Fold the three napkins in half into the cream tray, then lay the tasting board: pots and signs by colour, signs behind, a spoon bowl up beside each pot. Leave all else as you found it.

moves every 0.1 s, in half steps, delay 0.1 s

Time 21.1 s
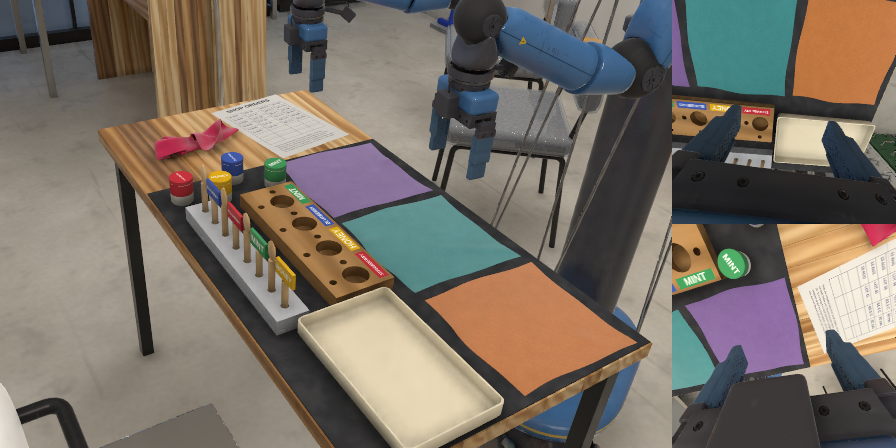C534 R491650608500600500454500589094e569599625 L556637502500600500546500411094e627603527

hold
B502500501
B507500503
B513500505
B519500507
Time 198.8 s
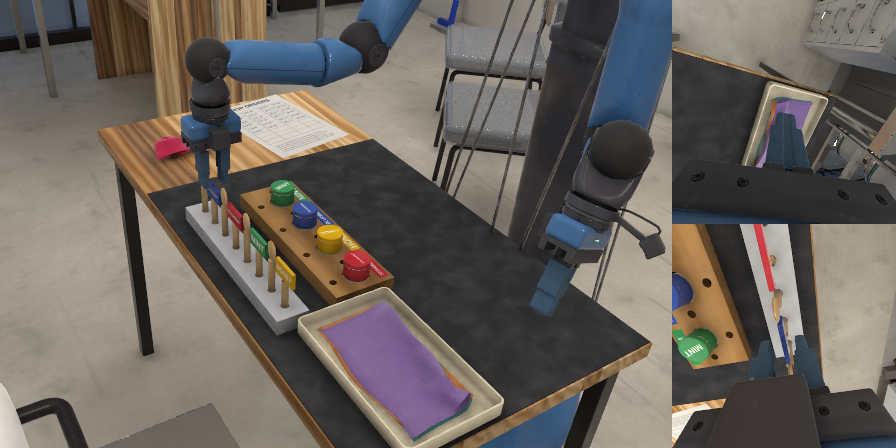C534 R453670531500600500415500447026e519618576 L577655433470591473432459439000e623633517

R501518502
R500518500
R500518500
R500516500
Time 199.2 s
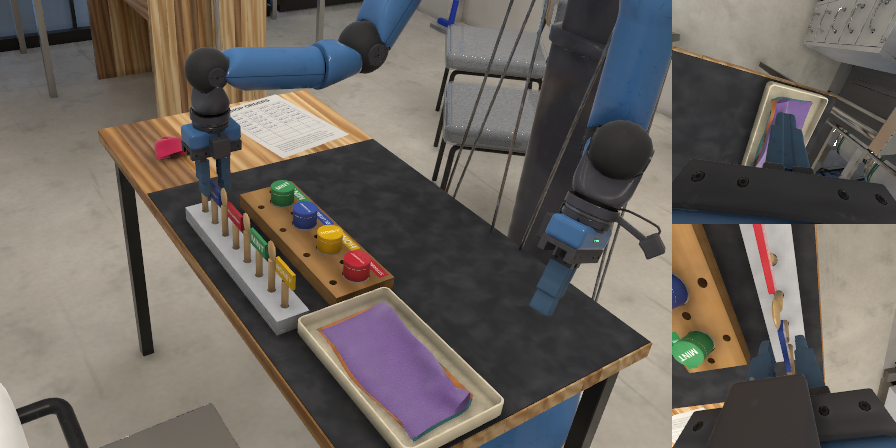C534 R453674532500600500415501447026e519618576 L577655433470591473432459439000e623633517

R500514500
R498508501
R500504500
R500502500
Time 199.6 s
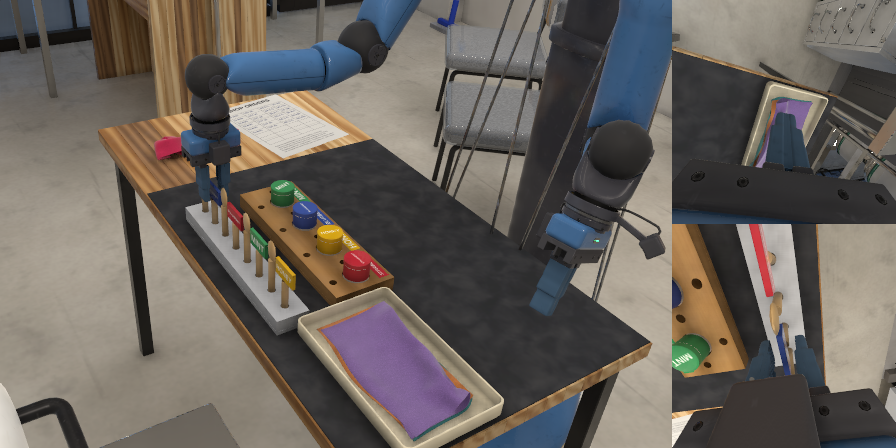C534 R453677532500600500415501447026e519617576 L577655433470591473432459439000e623633517

hold
hold
R500500500500500500495
hold
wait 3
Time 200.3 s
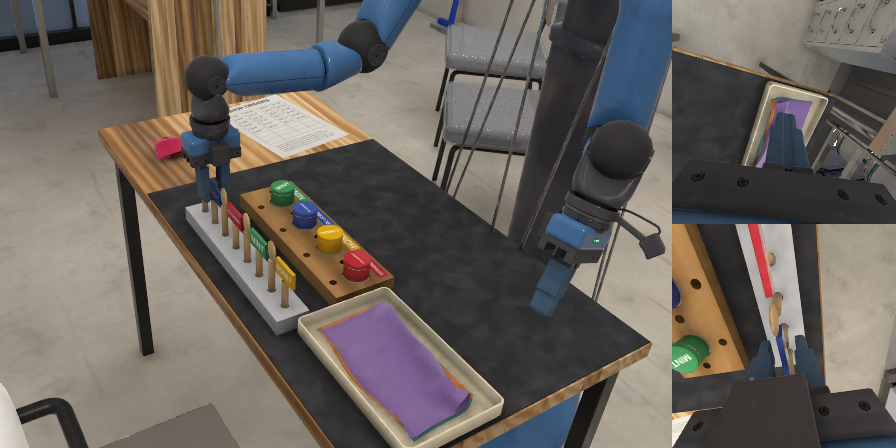C534 R453677532500600500415501447022e519617576 L577655433470591473432459439000e623633517

R501500502500500500495
hold
R500498500500500500495
hold
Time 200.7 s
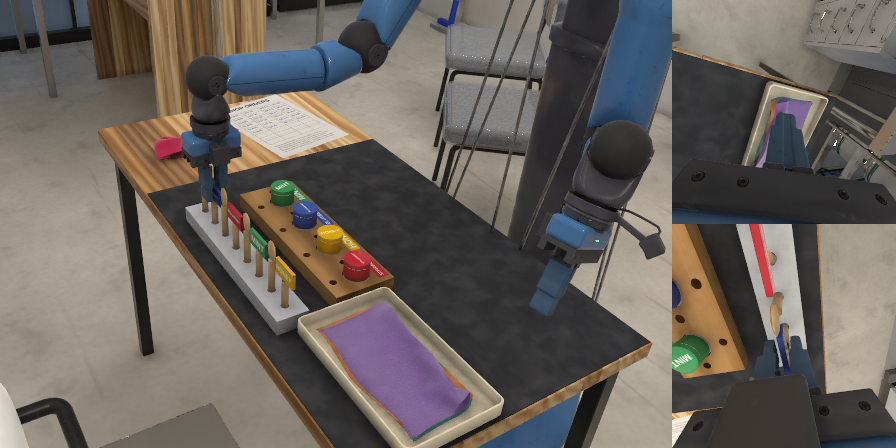C534 R453677532500600500415501447012e519618576 L577655433470591473432459439000e623633517

R500500500500500500497
hold
R500500500500500500497
hold
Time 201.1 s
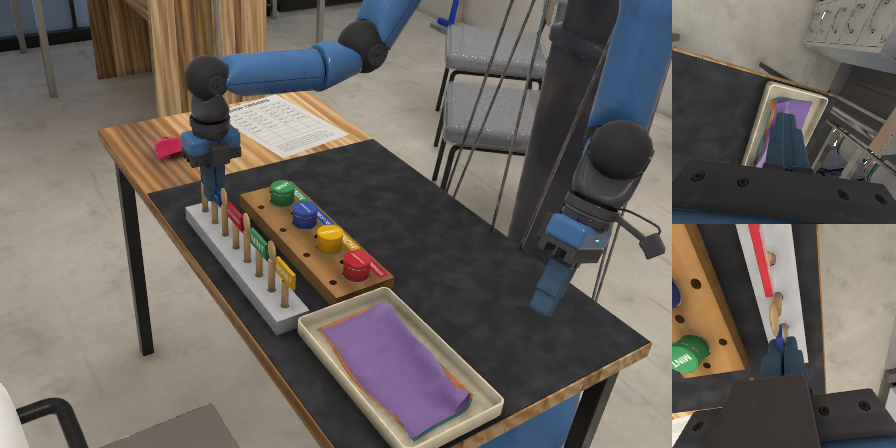C534 R453677532500600500415501447006e519617576 L577655433470591473432459439000e623633517

hold
hold
hold
R500500500500500500505
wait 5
R501498502
R501494502
R500490500
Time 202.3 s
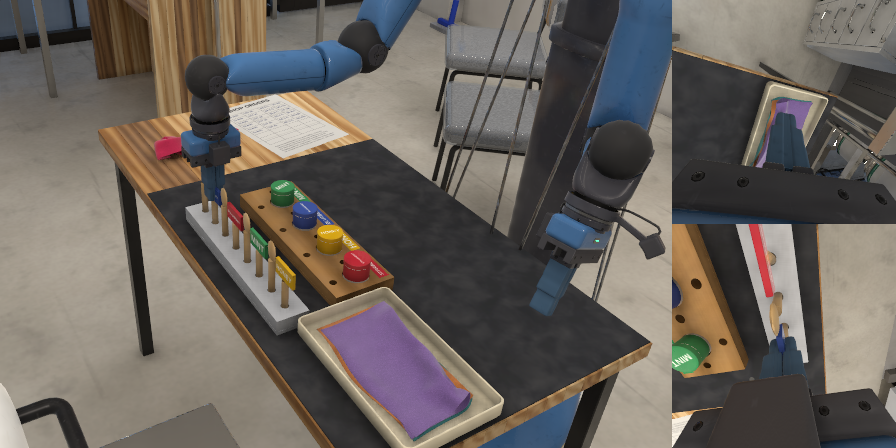C534 R453677532500600500415501447005e519617576 L577655433470591473432459439000e623633517

R500488500
R500484500
R500480500498500501500
R500480500
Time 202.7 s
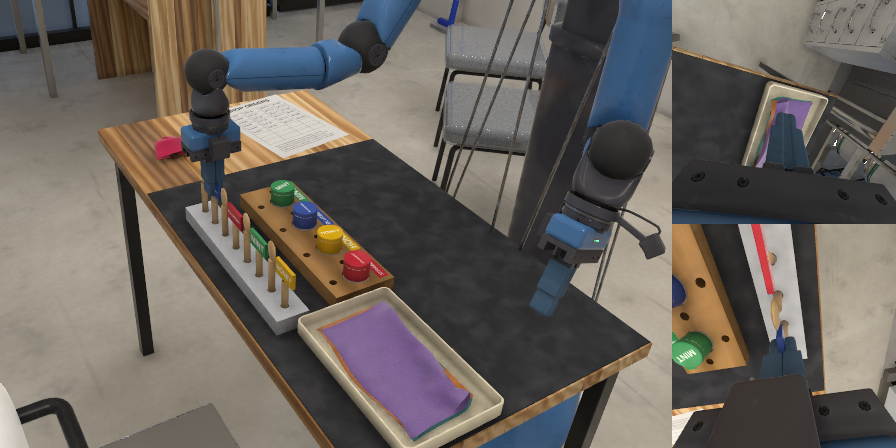C534 R453674532500600500415500447005e519617576 L577655433470591473432459439000e623633517

R500482500
R501482502
R505482503
R513486507
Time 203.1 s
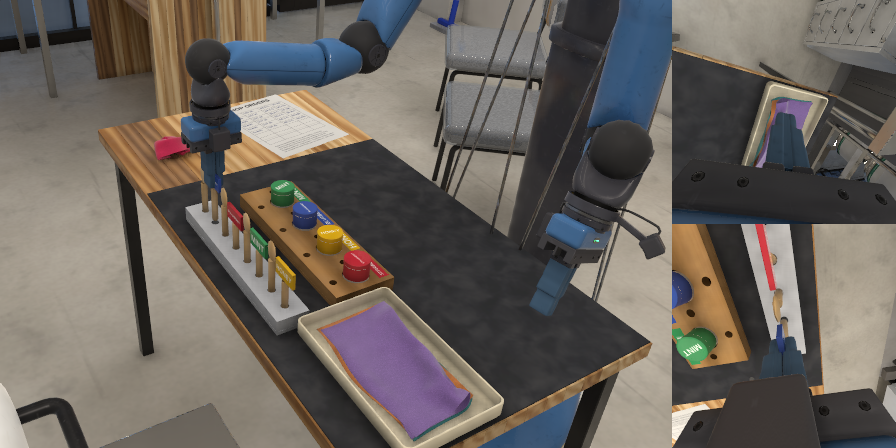C534 R453670532500600500415500447005e519618576 L577655433470591473432459439000e623633517

R523490510
R536494513
R544498511
R545500502
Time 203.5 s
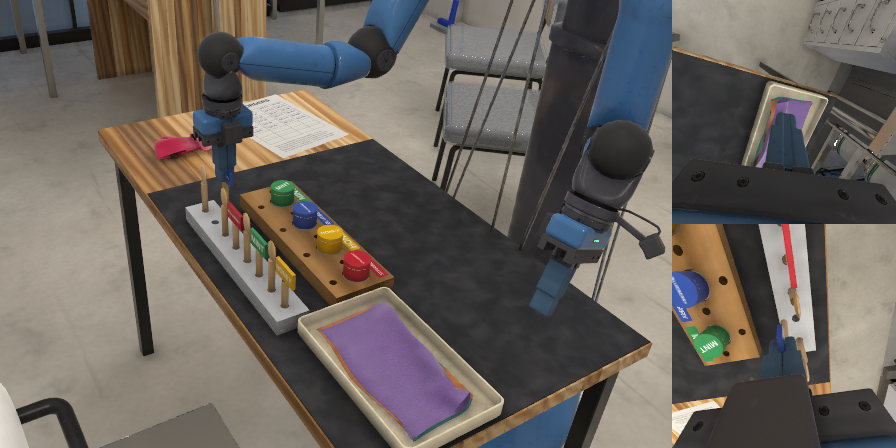C534 R459668534500600500415500447005e523621578 L577655433470591473432459439000e623633517

R544500491
R546500471
R549502456
R548500461
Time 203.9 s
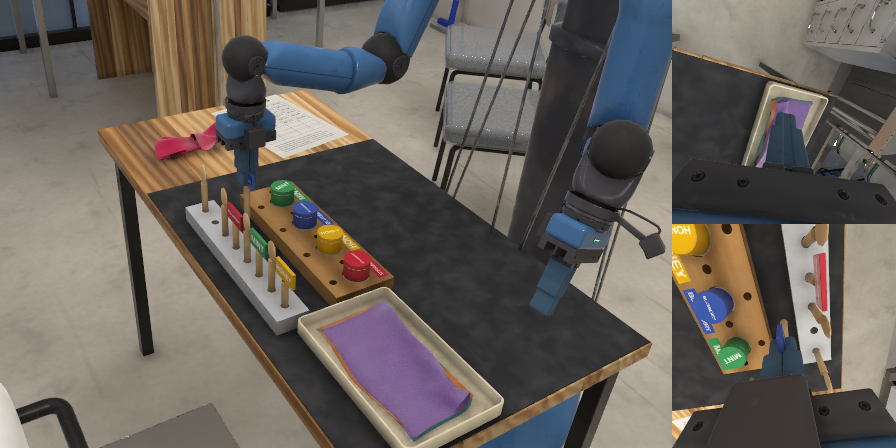C534 R469668530500600500415500447005e530624580 L577655433470591473432459439000e623633517

R547500475500500500500
R546500494
R545498505
R537500509
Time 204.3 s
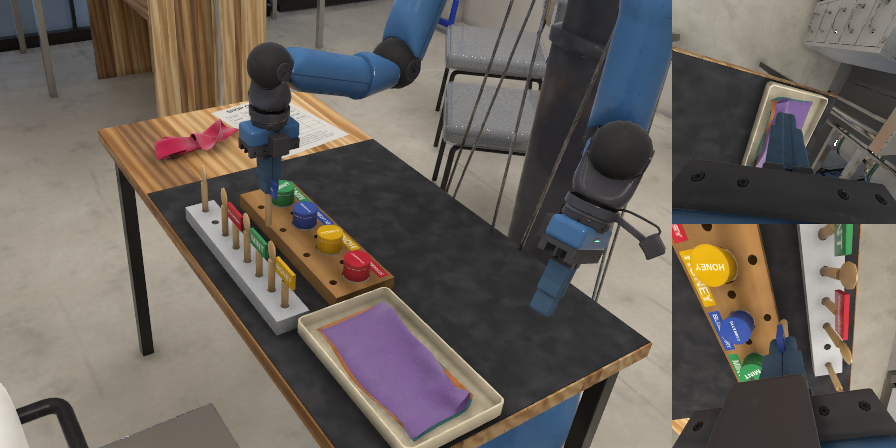C534 R480668526499600500415500447005e536626580 L577655433470591473432460439000e623633517

R526502510
R513506507
R508508504
R504506502
